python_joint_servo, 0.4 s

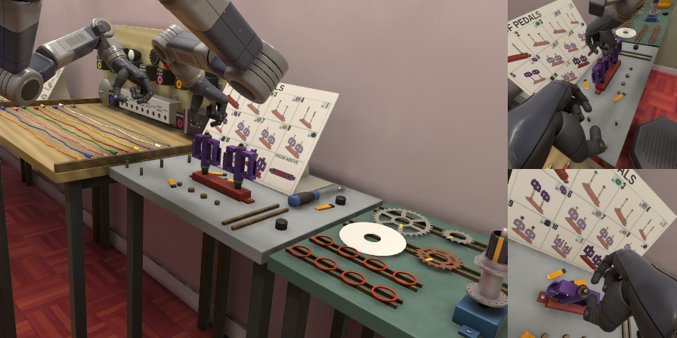R joints 1 53 -83 85 15 -96 93, 464 52 149, 0 -1 -100, 97 -26 1, 8, tips 13 30 107, 18 61 109, 7 44 64, -10 43 57, -22 41 52. L joints 74 26 -49 93 68 -108 -38, 369 264 179, -32 -34 -88, -72 69 0, 14, tips 18 -27 106, 17 -67 108, 6 -44 74, -10 -40 66, -21 -39 60. Torso joints 692. Base. Camera -261 -757 390, 72 63 -30, 68 -73 9
right.servo_j([0.010, 0.922, -1.447, 1.487, 0.261, -1.676, 1.624])
right.gripper.move(0.008)
right.move_thumb(0.013, 0.030, 0.107)
right.move_index(0.018, 0.061, 0.109)
right.move_middle(0.007, 0.044, 0.064)
right.move_ring(-0.010, 0.043, 0.057)
right.move_little(-0.022, 0.041, 0.052)
left.servo_j([1.287, 0.457, -0.855, 1.625, 1.191, -1.883, -0.671])
left.gripper.move(0.014)
left.move_thumb(0.018, -0.027, 0.106)
left.move_index(0.017, -0.067, 0.108)
left.move_middle(0.006, -0.044, 0.074)
left.move_ring(-0.010, -0.040, 0.066)
left.move_little(-0.021, -0.039, 0.060)
torso.move(0.692)
base.move(0.000, 0.000, 0.000)

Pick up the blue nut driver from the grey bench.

right.servo_j([0.007, 0.959, -1.431, 1.514, 0.295, -1.714, 1.618])
right.move_thumb(0.016, 0.030, 0.107)
right.move_index(0.018, 0.064, 0.108)
right.move_middle(0.006, 0.043, 0.073)
right.move_ring(-0.010, 0.041, 0.063)
right.move_little(-0.021, 0.039, 0.058)
left.servo_j([1.287, 0.456, -0.856, 1.624, 1.190, -1.882, -0.672])
left.move_index(0.018, -0.067, 0.108)
